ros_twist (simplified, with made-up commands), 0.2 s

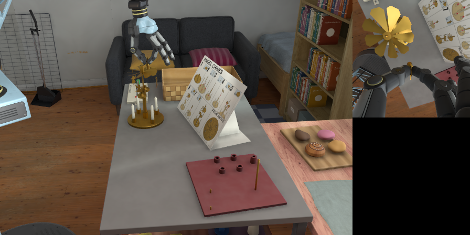R 677 -92 332, 6 -8 -99, 59 -80 10, 0, tips 0 -13 175, 30 98 176, 0 8 178, -30 96 176. Camera -62 -1254 798, 53 70 -48, 79 -61 -2

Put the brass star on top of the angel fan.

twist: {linear: {x: 0.054, y: 0.211, z: 0.080}, angular: {x: 0.01, y: -0.04, z: 0.27}}
gripper: {position: 0.000}
thumb: {thumb_x: 0.000, thumb_y: 0.000, thumb_z: 0.000}
index: {index_x: 0.000, index_y: 0.000, index_z: 0.000}
middle: {middle_x: 0.000, middle_y: 0.000, middle_z: 0.000}
ring: {ring_x: 0.000, ring_y: 0.000, ring_z: 0.000}
